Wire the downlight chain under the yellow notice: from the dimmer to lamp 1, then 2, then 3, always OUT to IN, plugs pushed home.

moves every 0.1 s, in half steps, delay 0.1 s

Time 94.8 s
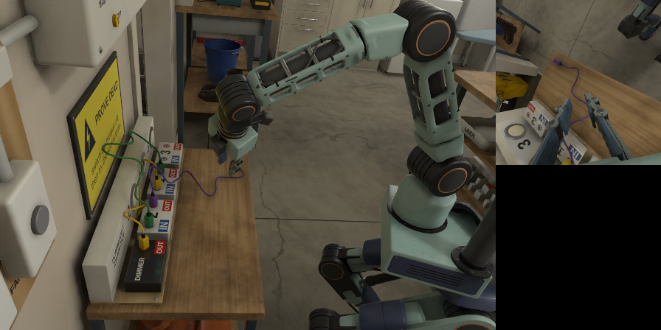C534 R502633450498585553575536444030e581539427

R519504538514476475500
R520504539514476475500
R521506541516476474500
R518508540516476474500
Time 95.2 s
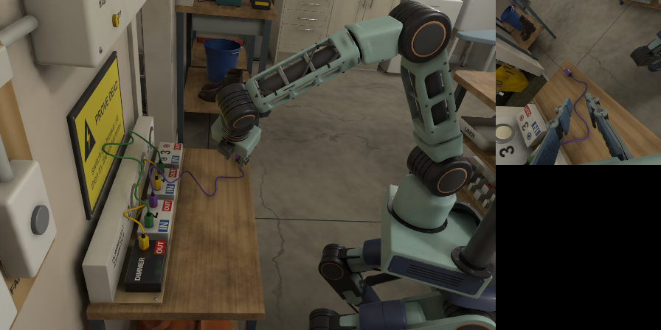C534 R506634458503578562589526463030e580539428

R514512542516476474500
R509518546516474474500
R505524545516476474500
R500528543514476475500
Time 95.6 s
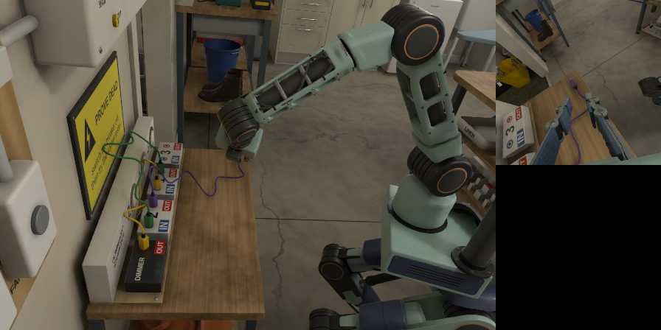C534 R508637468505570572598511483030e577541428

R496530538512480480500
R493526533508486486500
R494518522505492491500
hold
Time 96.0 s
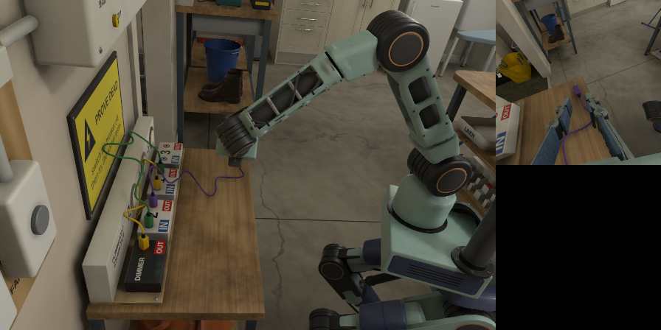C534 R507643475505564577600500494030e572545428

hold
hold
R500500500
R502504510500498500500
R504512526500492500500
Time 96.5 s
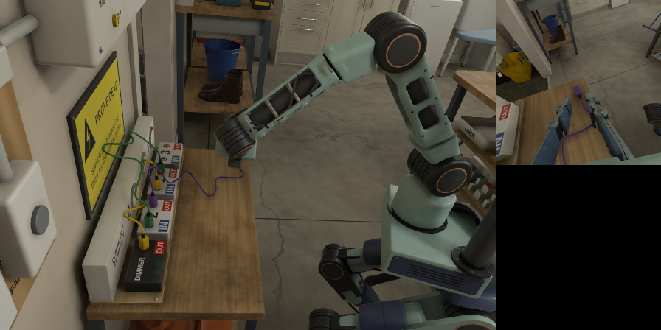C534 R507643475504564577600500495030e572545428

R506522543500488500500
R505526552501486502500
R506530547500488500500e502498506
R504532531
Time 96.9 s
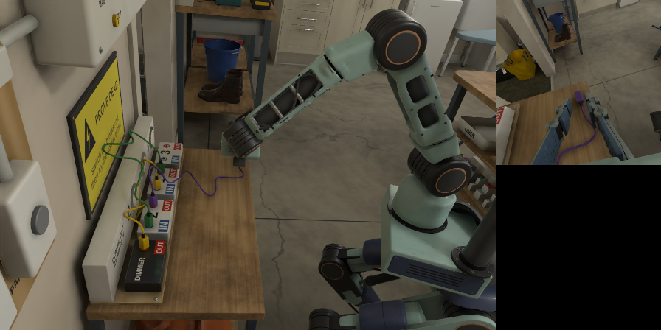C534 R508648484498564577600500503030e573544430

R500532515500498500500
R499526509
R501518502
hold
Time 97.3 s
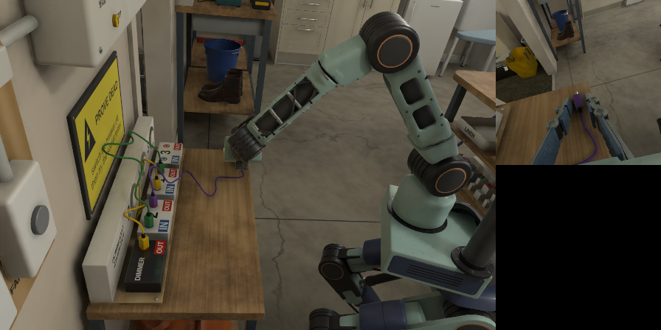C534 R508653488496564577600500505030e570546430

R500510500497500499470
hold
hold
R506510500499500498500
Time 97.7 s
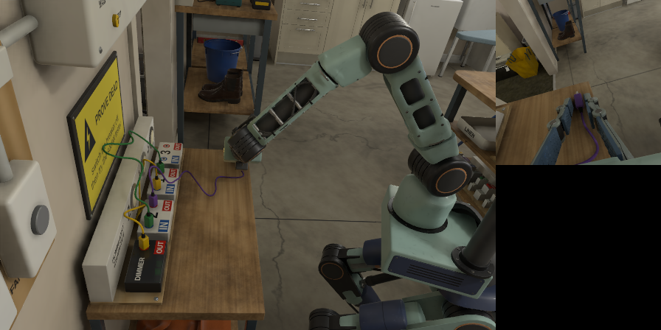C534 R508653488495564577600501505016e570546430

R506508500
hold
hold
hold
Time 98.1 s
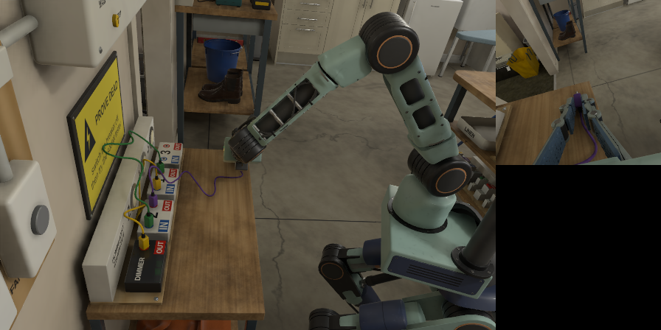C534 R508653488495563577600501506015e570546430

R504492500497502499500
R504474500494504500500
R498452501484508504500
R492444501474512510500
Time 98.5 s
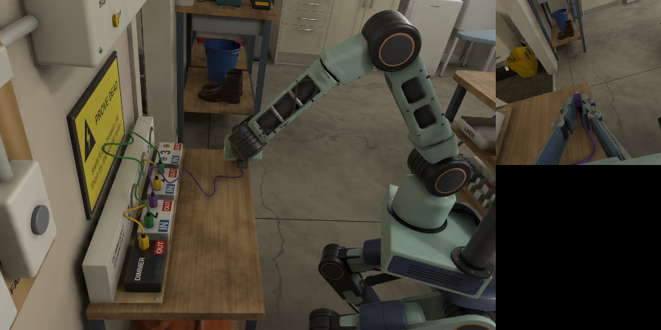C534 R508650488496566575600502504015e574543432

R485444500470514512500
R479452495468514512500
R470462490468514512500
R465472488468514512500
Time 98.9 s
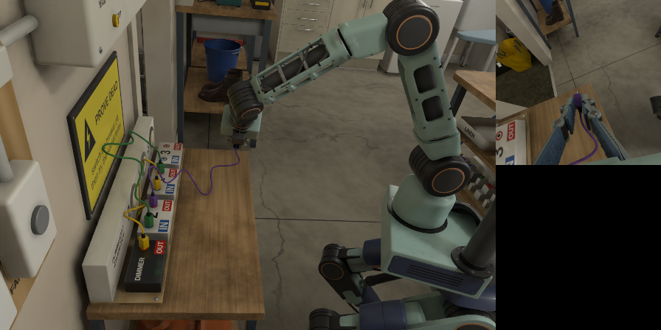C534 R505639487497581559599510492015e581538439

R463482489468514512500
R465488488469514514500
R466490490471514514500
R465492488468514512500
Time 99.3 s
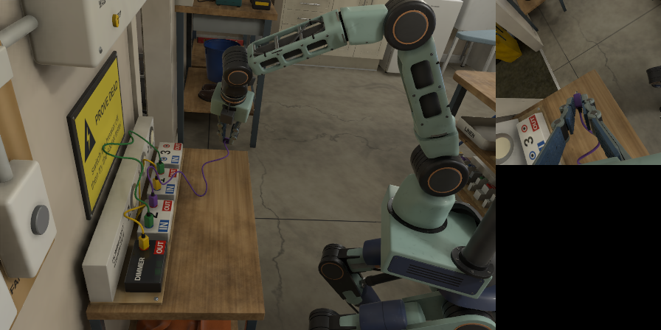C534 R497635484494592539596516478015e581539445

R466494490468514512500
R468494491469514514500
R468496491469514514500
R468496491468514512500
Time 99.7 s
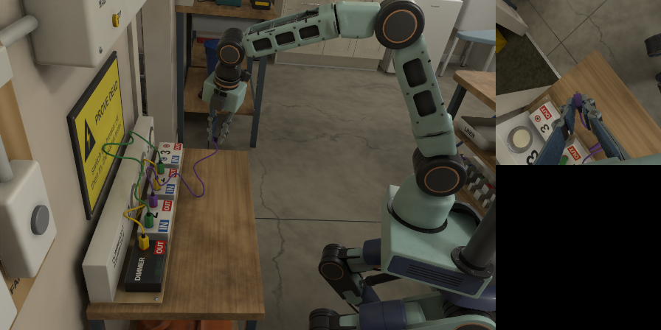C534 R490633482488598518592518464015e579541451

R469496493468514512500
R469496493469514514500
R469498493469514514500
R468500491469514514500
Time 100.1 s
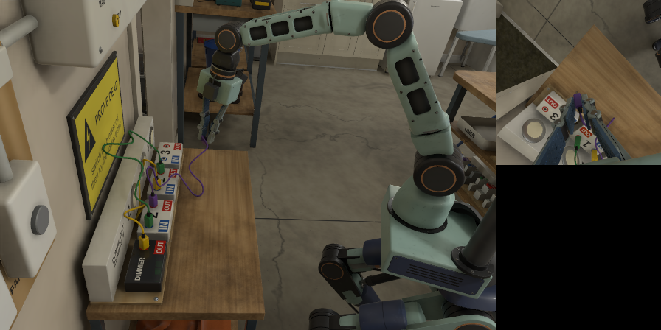C534 R483632480479598496586516451015e578543459

R467502493469514514500
R467502493466514513500
R467504493466514513500
R467506492469516514500
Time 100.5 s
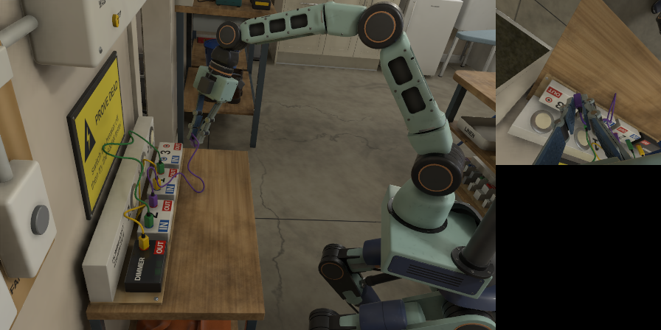C534 R476633478469592476578511439015e576547467

R464508490469516514500
R462510491470514512500
R460512492474512510500
R457510489480510510500
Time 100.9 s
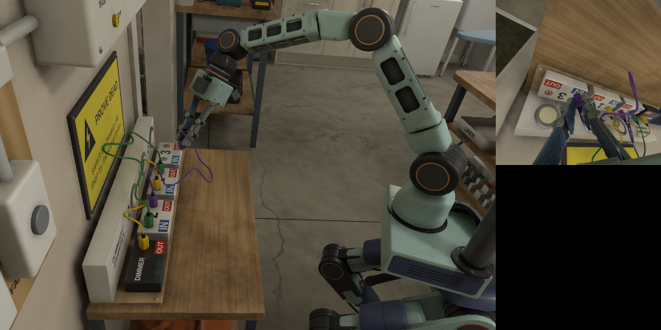C534 R468635476458581460571502429015e574553475

R458512486490504506500
R464510484
R479506489500500500500
hold
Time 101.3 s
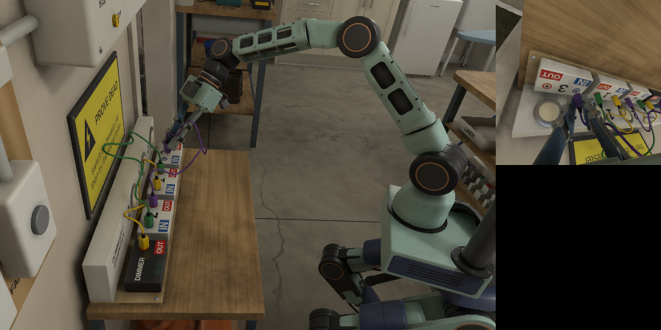C534 R459637473454577456569500428015e570558476

hold
R500500500
hold
hold
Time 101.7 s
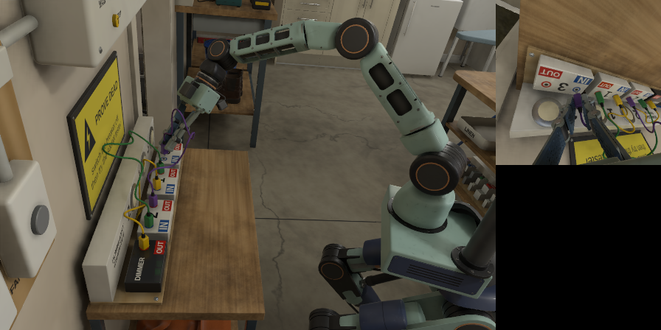C534 R459637473454577456569500427015e570557476

R499506498
R498512494
R498516494
R499516498
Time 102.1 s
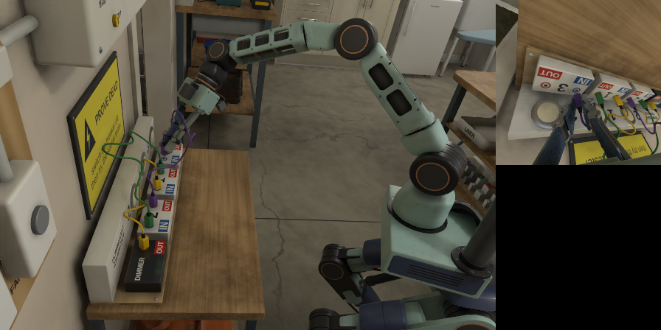C534 R459638472454577456569500427015e569558476

R502522499
R502530499e491506499
R502536499e491508499
R502544499e490512502
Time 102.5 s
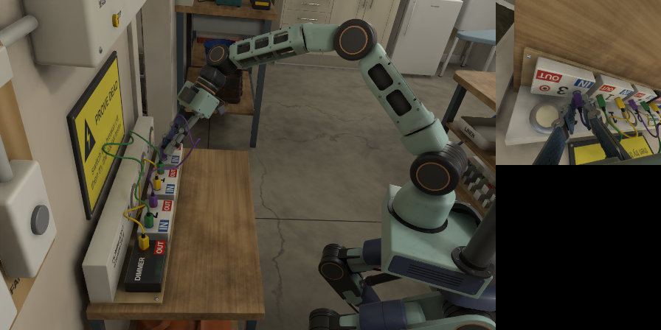C534 R459640472452576456569501427015e569558477

R502542499
R502534499
R502526499
R502518499
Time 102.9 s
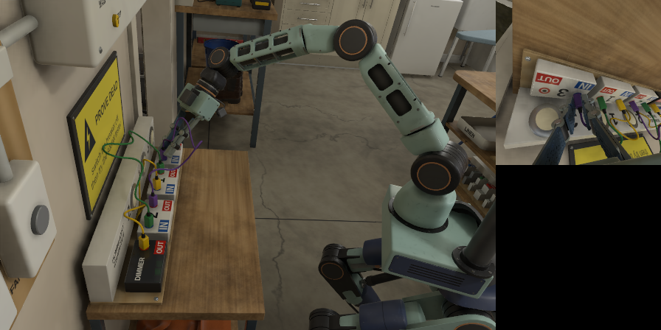C534 R459641472452575456569501427015e569559477

R502508499
R502498499
R503496501
hold
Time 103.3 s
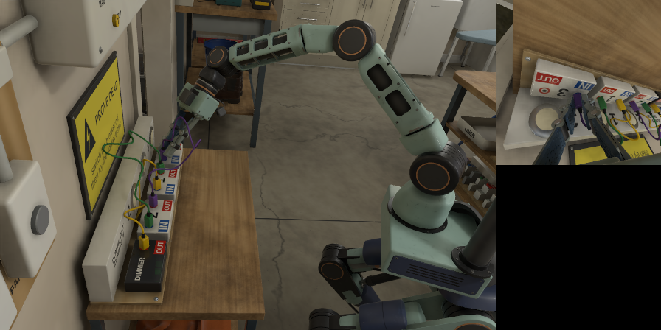C534 R459641472453576456569500427015e569558476

hold
hold
hold
R503496501499500498512
hold
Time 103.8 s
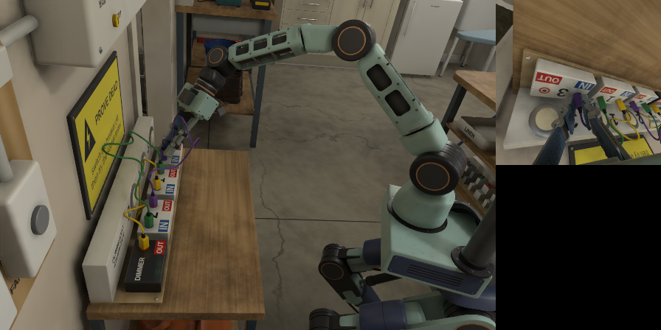C534 R458641472453577456569500427015e569559476

hold
hold
R505500502
R516496513
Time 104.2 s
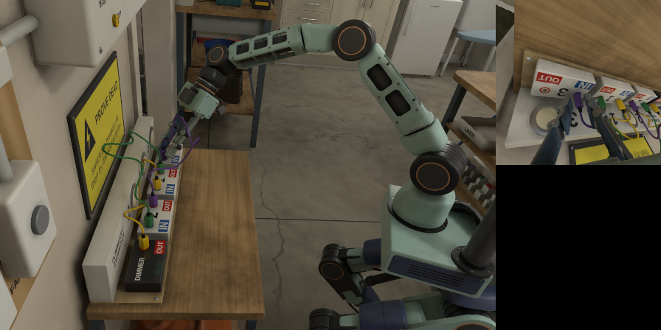C534 R459641473454577456569499427027e569558476

R527488526
R541480538
R552472544500500500540
R562458542500500500540
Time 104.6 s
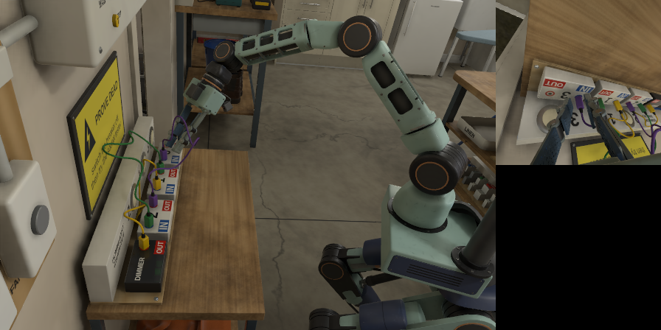C534 R466638479454577456568500427027e575554478

R560448522500500500540
R549440483500500500540
R534444455500498500540
R522458457502498499536
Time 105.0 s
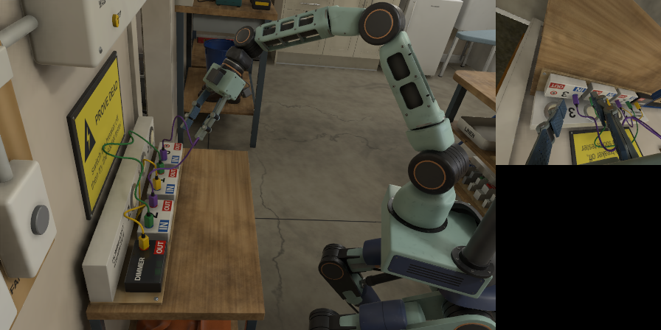C534 R478626480453576456568500427068e586544474

R511476474
R504490488499500498500
R500498496
R500500500
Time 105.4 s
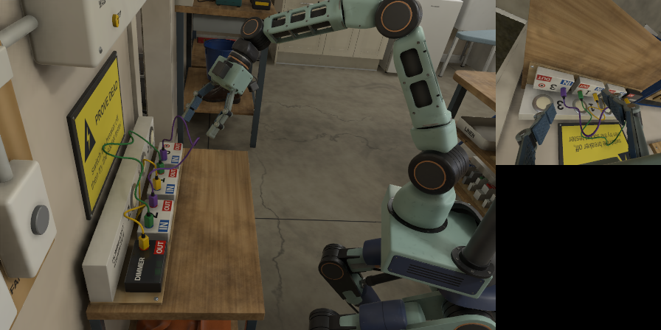C534 R480622475453577457568500427096e588542471

hold
hold
hold
hold
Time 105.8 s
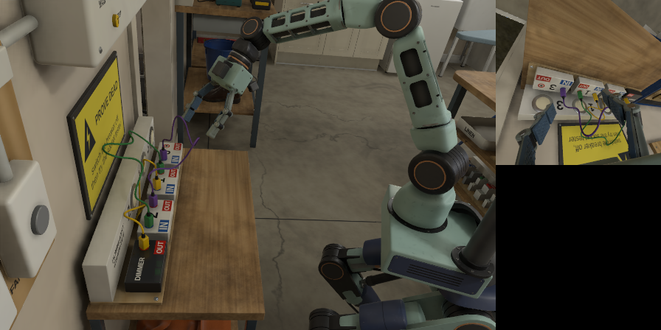C534 R480622475454577456568500427096e588542471

hold
hold
hold
hold
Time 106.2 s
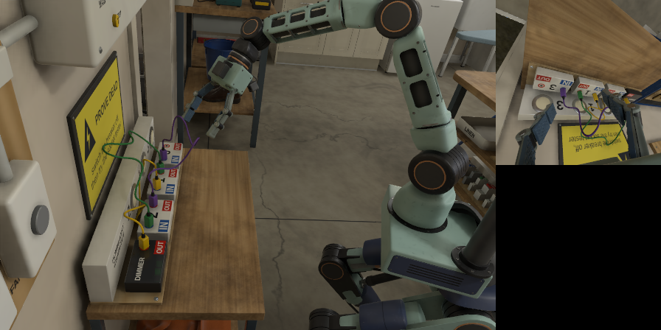C534 R480622475454577456568500427096e588542471

done
